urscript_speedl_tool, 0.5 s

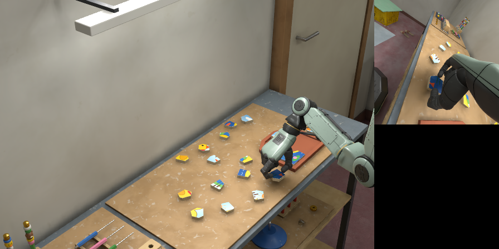R 292 1191 1498, 0 100 0, -85 0 -52, 24, tips 22 26 129, 22 86 131, 8 52 80, -14 49 71. Base. Camera 1227, -1 54 84, 100 2 0

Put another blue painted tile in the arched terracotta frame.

speedl(in_tool([-0.066, -0.177, -0.040, -0.01, 0.00, 0.89]), a=5)
rq_move(236)
set_thumb([0.000, 0.000, 0.000])
set_index([0.000, 0.000, 0.000])
set_middle([0.000, 0.002, -0.007])
set_ring([0.000, 0.002, -0.006])
set_base([0.000, 0.000, 0.000])
